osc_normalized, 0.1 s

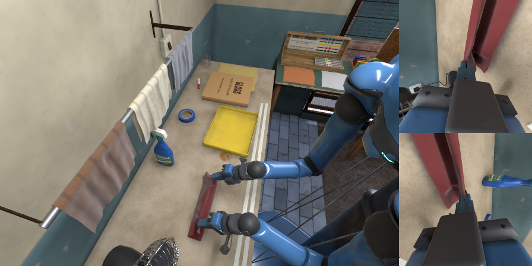R 519 -71 937, 77 -3 -64, 64 -2 77, 2. L 525 159 938, 76 -3 -65, -65 2 -76, 2. Base. Camera 449 448 1845, 18 -64 -75, -97 -26 -1

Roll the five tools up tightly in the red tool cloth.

[-0.005, 0.001, 0.012, 0.000, 0.000, 0.000, 0.90, -0.004, 0.000, 0.012, 0.000, 0.000, 0.000, 0.92, 0.000, 0.000, 0.000]
